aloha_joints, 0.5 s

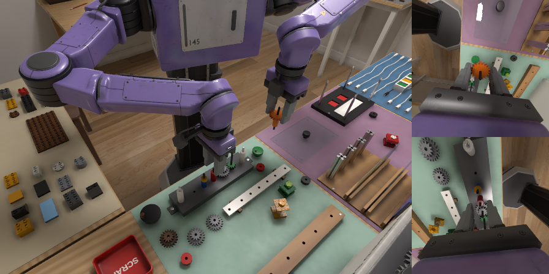R joints 82 40 87 112 -66 -102 -6, 441 -105 885, 1 0 -100, -94 -34 -1, 30. L joints 126 35 57 123 -47 -79 27, 386 97 965, 0 0 -100, 95 33 0, 42. Torso joints 743. Base. Camera 829 -254 1404, -67 22 -71, 31 95 0
[2.205, 0.615, 0.999, 2.154, -0.817, -1.380, 0.467, 0.45, 1.440, 0.704, 1.524, 1.947, -1.160, -1.788, -0.105, 0.32, 0.743, 0.000, 0.000, 0.000]

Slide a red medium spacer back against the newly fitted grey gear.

[2.204, 0.615, 0.998, 2.154, -0.818, -1.380, 0.467, 0.34, 1.365, 0.699, 1.520, 1.922, -1.249, -1.747, -0.134, 0.32, 0.744, 0.000, 0.000, 0.000]
